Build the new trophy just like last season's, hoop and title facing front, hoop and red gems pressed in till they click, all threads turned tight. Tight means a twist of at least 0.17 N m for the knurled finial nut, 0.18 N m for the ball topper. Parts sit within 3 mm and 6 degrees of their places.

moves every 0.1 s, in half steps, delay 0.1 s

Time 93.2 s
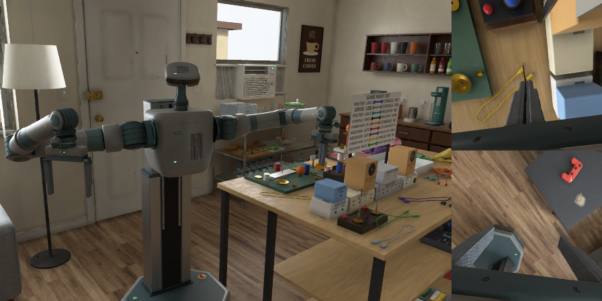C514 R367620563500600500401500512128e304589606 L629629709499600500564501423002e585581782

L560468341
L560468341
L559470343
L561474343e559494336
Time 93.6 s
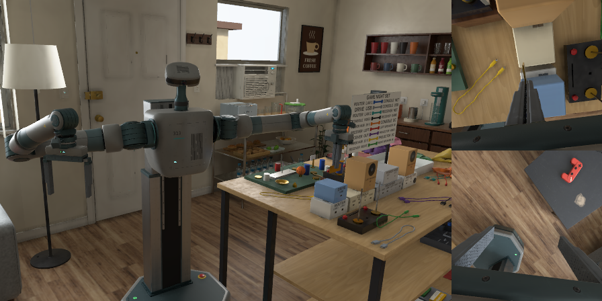C514 R367620562500600500401500512128e304589606 L639625683499600500564501423002e601581759

L559484345e548490336
L557514353e535496350
L552552368e526508366
L539598402e512528413
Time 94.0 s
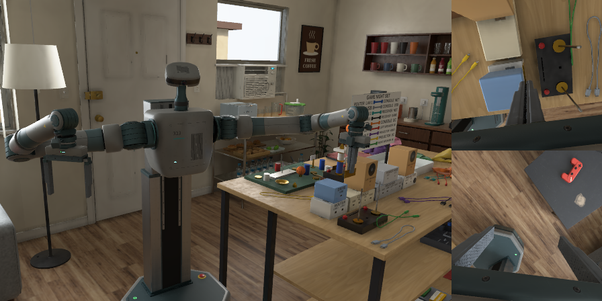C514 R367620562500600500401500512128e304589607 L648624659498600500564501423002e610581732

L525632438e506538450
L514640472498498498500
L506630491
L502602500
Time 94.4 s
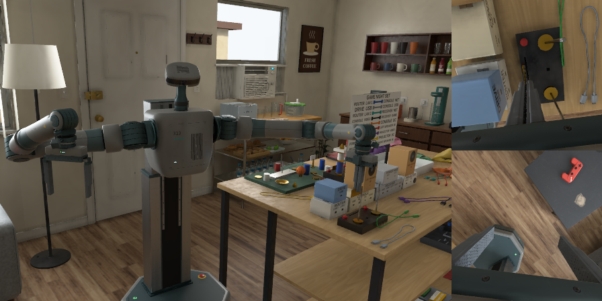C514 R367621562500600500401500512128e304590607 L653643648499600501564501423002e611586721

L501572504
L499540504
L499518504
hold
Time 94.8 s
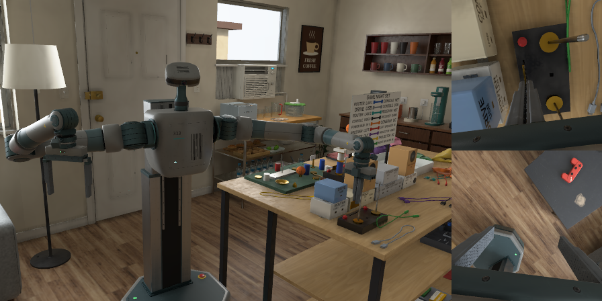C514 R367620562500600500401500512128e304590607 L653655648499600500564501423002e611590721

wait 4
L499498504
hold
L497498504
hold
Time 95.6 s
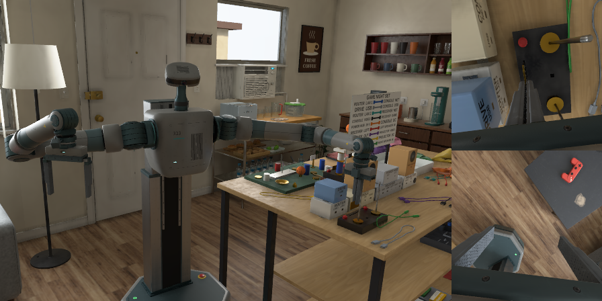C514 R367620562500600500401500512128e304590607 L653655648500600500564500423002e611590722

hold
hold
L500508502503500495500
L500518502508500489500
L500526502509502488500
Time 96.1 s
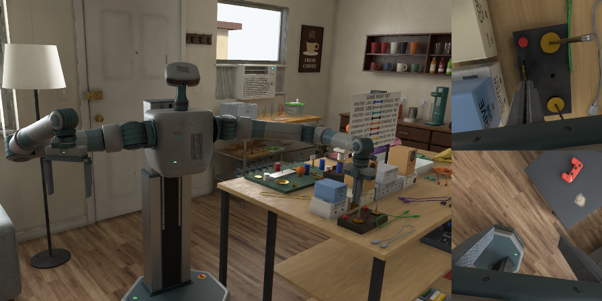C514 R367620562500600500401500512128e304590607 L653656648501600501564500423002e611590722

L500528502508502489500
L500526502
L500524502503500496500
L496516499
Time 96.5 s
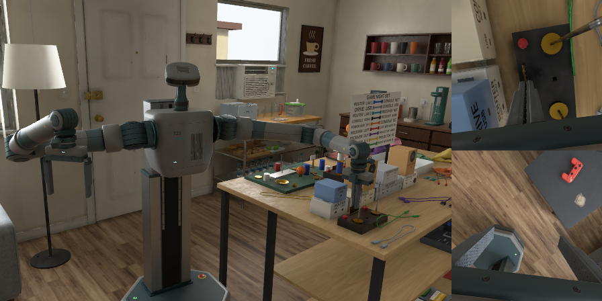C514 R367620562500600500401500512128e304590607 L653661648506600505564500423002e611592721

L493510496498500500500
L495508497492500507500
L498508500489500514500
L502512502489500514500
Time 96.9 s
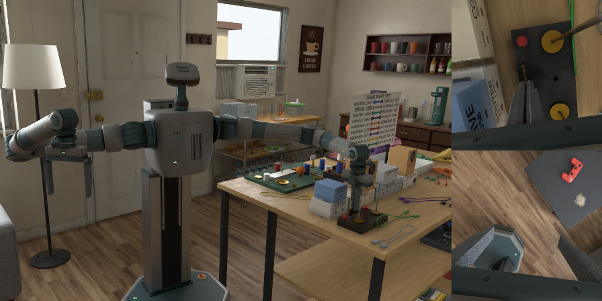C514 R367620562500600500401500512128e304590607 L652663648506600505564500423002e611593721

L501514504
L500512502
hold
hold
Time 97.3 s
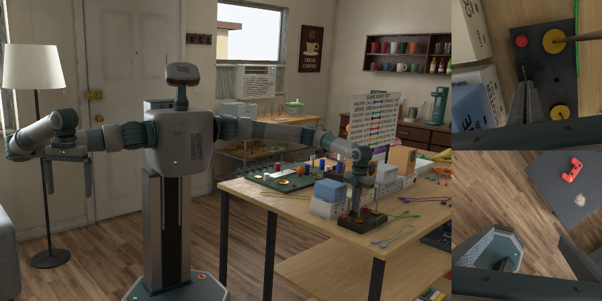C514 R367620562500600500401500512128e304590607 L653665648500600500564500423002e611594722

hold
L500500502500500500515
hold
hold
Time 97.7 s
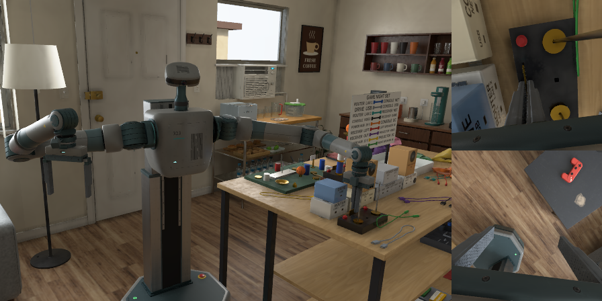C514 R366621562500600500401500512128e304590607 L653665648500600500564500423016e611594722

hold
L498496502
L498488502
L500474502
L500448502
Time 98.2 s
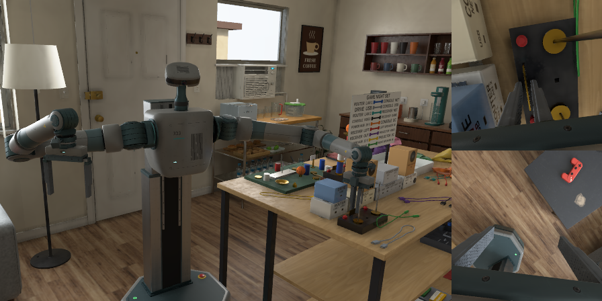C514 R367620562500600500401500512128e304590607 L653665648500600500564500423017e611594722

L500420502
L497388504
L494366509
L485356523
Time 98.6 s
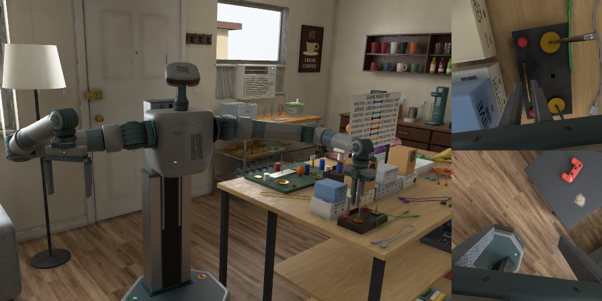C514 R367620562500600500401500512128e304590607 L653655648500600500564500423017e611590722

L471358541500506500505
L453374568500524500500
L438394591500544500500
L426422609502556502500
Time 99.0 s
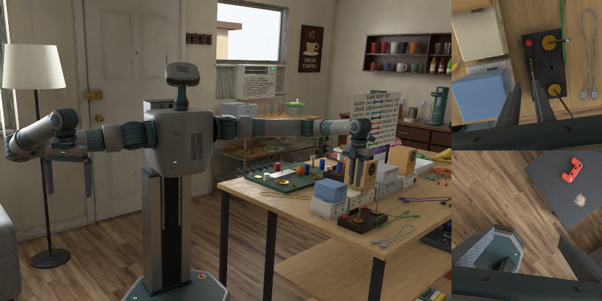C514 R367621562500600500401500512128e304590607 L649632653501600499561499421022e611584727

L420444618502558502500
L421464612502552502500
L430474600502544502500
L448484575502532502500
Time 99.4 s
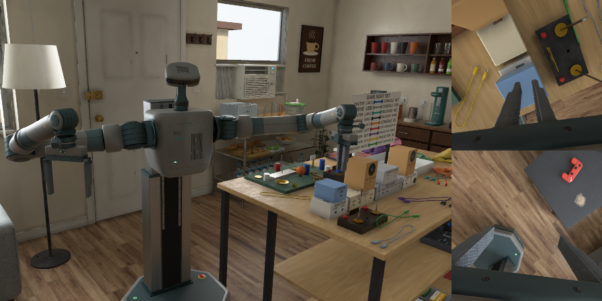C514 R367620563500600500401500512128e304590607 L637622670501600499535499406022e606581745

L463490551502522502500
L477496530502514502500
hold
L494498507
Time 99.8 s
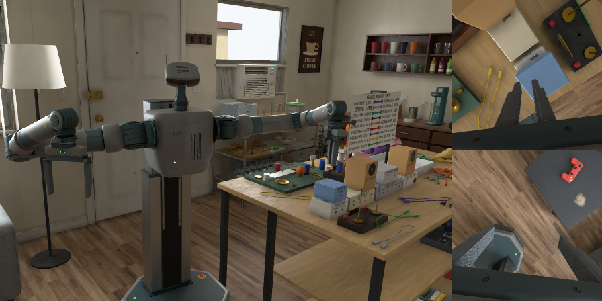C514 R366620563500600500401500513128e304589607 L631620680501600500521499402022e602581755

hold
hold
hold
B497500500
B488500499
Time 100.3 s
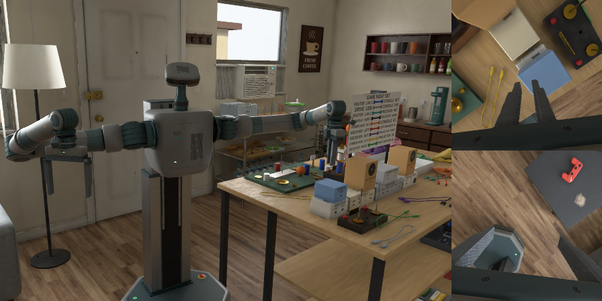C514 R367620562500600500401500512128e304589607 L630619681500600500519500402022e602581756

B475500499
B462500498
B451500497
B443500497
